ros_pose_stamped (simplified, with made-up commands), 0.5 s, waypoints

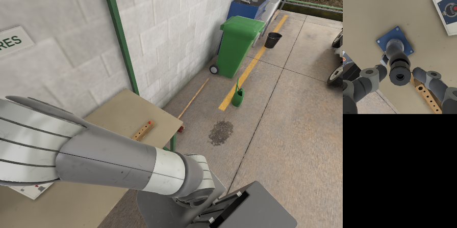R 475 313 233, 0 0 -100, 96 -28 0, 42, tips 0 -34 176, 30 125 157, 0 32 178, -30 125 157. Base. Camera 1 115 943, 50 -34 -80, -57 -82 0
pose: {position: {x: 0.4751, y: 0.3131, z: 0.2325}, orientation: {x: 0.801, y: 0.599, z: 0.001, w: 0.001}}
gripper: {position: 0.0421}
thumb: {thumb_x: 0.0000, thumb_y: -0.0339, thumb_z: 0.1757}
index: {index_x: 0.0303, index_y: 0.1248, index_z: 0.1569}
middle: {middle_x: 0.0000, middle_y: 0.0316, middle_z: 0.1778}
ring: {ring_x: -0.0303, ring_y: 0.1248, ring_z: 0.1569}
base: {forward: 0.0000, left: 0.0000, turn_left: 0.000}

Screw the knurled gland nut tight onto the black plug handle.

pose: {position: {x: 0.4744, y: 0.3128, z: 0.2330}, orientation: {x: 0.387, y: 0.922, z: 0.000, w: -0.002}}
gripper: {position: 0.0419}
thumb: {thumb_x: 0.0000, thumb_y: -0.0337, thumb_z: 0.1756}
index: {index_x: 0.0303, index_y: 0.1240, index_z: 0.1568}
middle: {middle_x: 0.0000, middle_y: 0.0310, middle_z: 0.1778}
ring: {ring_x: -0.0303, ring_y: 0.1244, ring_z: 0.1569}
